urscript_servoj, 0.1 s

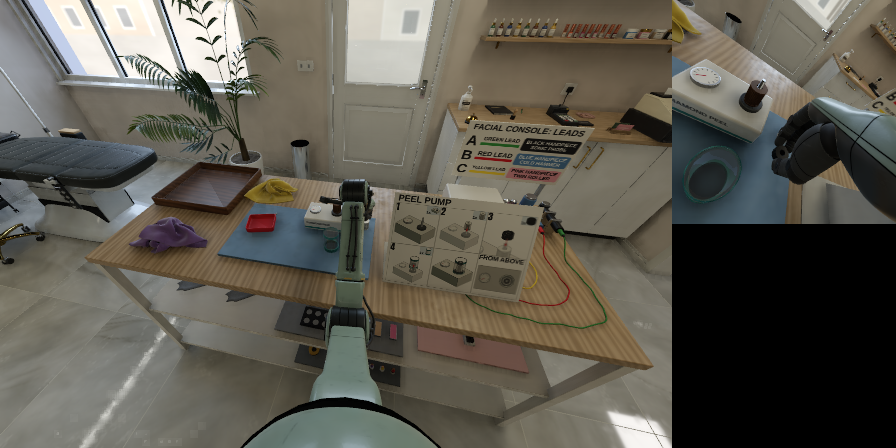R joints 2 41 89 -9 -93 12, 785 -41 91, 0 0 -100, 95 -31 0, 19, tips 19 36 148, 31 74 150, 8 74 150, -14 52 68. Torso joints 553. Camera 114 4 691, 75 3 -66, 4 -100 0
servoj([0.0388, 0.7070, 1.5481, -0.1615, -1.6231, 0.2153])
rq_move(213)
set_thumb([0.019, 0.036, 0.148])
set_index([0.031, 0.074, 0.150])
set_middle([0.008, 0.074, 0.150])
set_ring([-0.014, 0.052, 0.068])
set_torso([0.553])

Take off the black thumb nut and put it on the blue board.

servoj([0.0137, 0.6705, 1.5272, -0.2665, -1.6018, 0.3669])
rq_move(246)
set_thumb([0.020, 0.051, 0.144])
set_index([0.029, 0.066, 0.147])
set_middle([0.008, 0.067, 0.147])
set_ring([-0.014, 0.051, 0.068])
